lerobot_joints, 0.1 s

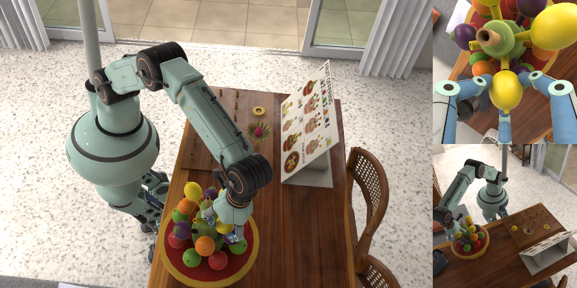R joints 72 41 62 0 84 -53, 152 -561 1081, -15 12 -98, 93 -33 -18, 40, tips 0 -27 146, 25 13 146, -25 14 145. Torso joints 291. Base. Camera -29 -1016 1997, 21 60 -77, 95 -32 1
{"j1.pos": 72.4, "j2.pos": 41.3, "j3.pos": 62.1, "j4.pos": 0.2, "j5.pos": 83.9, "j6.pos": -53.2, "grip.pos": 28, "thumb_x.pos": 0.0, "thumb_y.pos": -26.7, "thumb_z.pos": 145.7, "index_x.pos": 25.4, "index_y.pos": 13.4, "index_z.pos": 145.9, "middle_x.pos": -25.1, "middle_y.pos": 14.1, "middle_z.pos": 145.4, "t1.pos": 291.1, "forward.pos": 0.0, "left.pos": 0.0, "turn_left.pos": 0.0}

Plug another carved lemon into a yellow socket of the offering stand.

{"j1.pos": 72.4, "j2.pos": 40.9, "j3.pos": 63.2, "j4.pos": 0.2, "j5.pos": 83.2, "j6.pos": -53.2, "grip.pos": 18, "thumb_x.pos": 0.0, "thumb_y.pos": -11.8, "thumb_z.pos": 139.5, "index_x.pos": 5.0, "index_y.pos": 0.9, "index_z.pos": 136.7, "middle_x.pos": -7.0, "middle_y.pos": 4.1, "middle_z.pos": 137.7, "t1.pos": 291.1, "forward.pos": -0.1, "left.pos": 0.1, "turn_left.pos": 0.0}
